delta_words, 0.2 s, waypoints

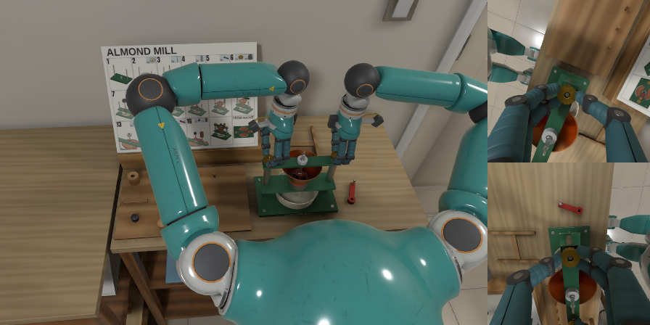R 260 709 624, 0 100 0, 8 0 -100, 20, tips 0 -18 145, 12 19 146, -12 18 146. L 82 708 610, -14 98 -10, -40 4 91, 20, tips 0 18 145, 12 -21 147, -12 -18 146. Base. Camera 890, 2 77 64, 100 -2 0

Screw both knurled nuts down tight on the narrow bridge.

R right 1 near 1 cw 28 close 15t500515494i500490496m500489496 L right 1 near 1 cw 27 close 15t500489496i500511497m500509497 B500500500
